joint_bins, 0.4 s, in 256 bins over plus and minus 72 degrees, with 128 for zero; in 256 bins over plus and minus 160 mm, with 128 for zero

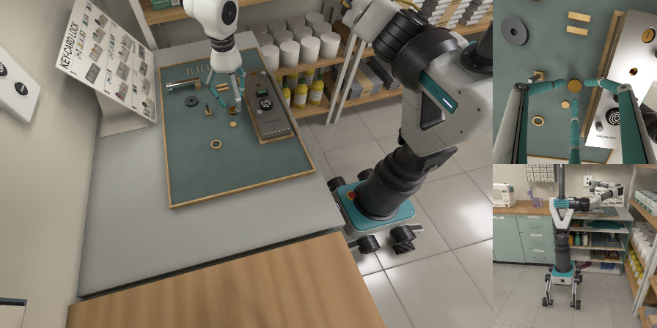R joints 131 59 -110 99 -75 93 58, 549 -277 904, 0 0 -100, -94 34 0, 45, tips 0 -29 200, 25 14 200, -26 15 200. Torso joints 188. Base. Camera 609 313 1466, -7 -53 -84, -97 24 -7

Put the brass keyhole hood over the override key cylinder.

127 128 128 128 127 127 128 67 128 128 128 128 128 128 128 128 128 128 128 128 128
